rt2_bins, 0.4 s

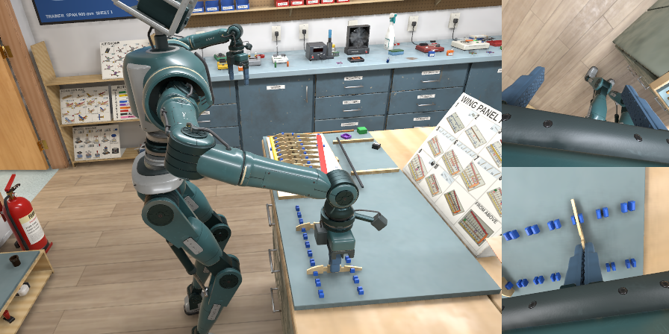R 339 -604 38, 1 0 -100, -18 -98 0, 2. L 333 445 193, 0 1 -100, 40 -92 -1, 110. Base. Camera 60 -1142 637, 16 86 -49, 97 -22 -6

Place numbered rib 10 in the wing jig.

0 128 136 157 128 128 128 255 128 128 128 128 128 128 0 128 128 128
